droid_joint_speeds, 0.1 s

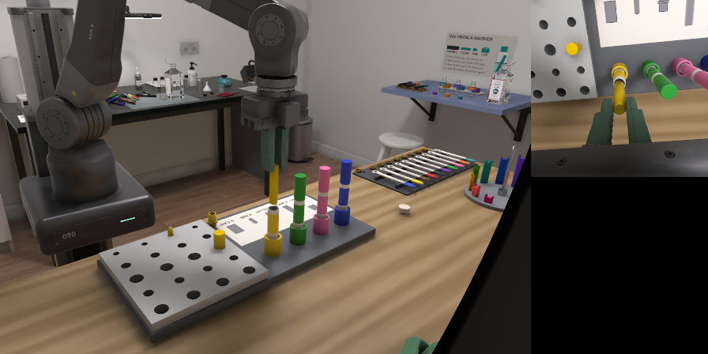R joints -35 32 80 0 68 32, 507 236 204, 0 0 -100, -6 100 0, 14. Torso joints 436. Camera 1061 -174 464, -75 53 -39, 57 82 1

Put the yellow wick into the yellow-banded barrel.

[0.01, 0.03, 0.01, 0.00, -0.04, -0.01, 0.89, -0.001]
